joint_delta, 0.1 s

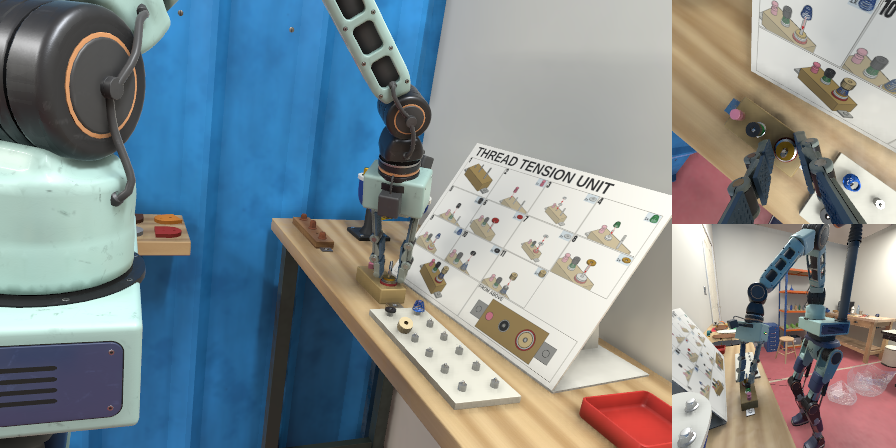R joints -53 46 -27 99 54 29 120, 516 347 59, 20 25 -95, 77 -64 0, 28. Torso joints 424. Base. Camera 84 -463 372, 36 90 -27, 93 -33 12

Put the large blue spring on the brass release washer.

R488482482502483518517500 B500500500
